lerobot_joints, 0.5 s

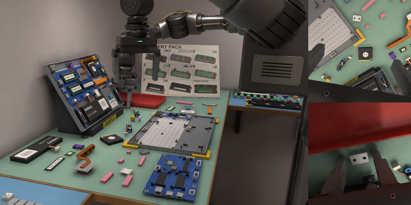R joints 87 18 -115 53 -62 21 37, 650 -230 838, -2 17 -98, -100 -6 1, 42. L joints 125 25 -115 127 -64 20 143, 424 173 1053, 0 0 -100, 73 69 0, 110. Torso joints 741. Base. Camera 95 987 1222, 30 -91 -27, -95 -32 3
{"right_j1.pos": 87.5, "right_j2.pos": 18.1, "right_j3.pos": -114.8, "right_j4.pos": 53.4, "right_j5.pos": -61.9, "right_j6.pos": 21.3, "right_j7.pos": 36.8, "right_grip.pos": 39, "left_j1.pos": 124.9, "left_j2.pos": 24.9, "left_j3.pos": -114.8, "left_j4.pos": 126.7, "left_j5.pos": -64.2, "left_j6.pos": 20.0, "left_j7.pos": 142.7, "left_grip.pos": 100, "t1.pos": 741.1, "forward.pos": 0.0, "left.pos": 0.0, "turn_left.pos": 0.0}

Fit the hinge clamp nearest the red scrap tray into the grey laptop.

{"right_j1.pos": 87.8, "right_j2.pos": 18.1, "right_j3.pos": -114.9, "right_j4.pos": 53.4, "right_j5.pos": -62.1, "right_j6.pos": 21.6, "right_j7.pos": 36.4, "right_grip.pos": 21, "left_j1.pos": 124.9, "left_j2.pos": 24.9, "left_j3.pos": -114.7, "left_j4.pos": 126.7, "left_j5.pos": -64.2, "left_j6.pos": 20.0, "left_j7.pos": 142.7, "left_grip.pos": 100, "t1.pos": 741.1, "forward.pos": 0.0, "left.pos": 0.0, "turn_left.pos": 0.0}
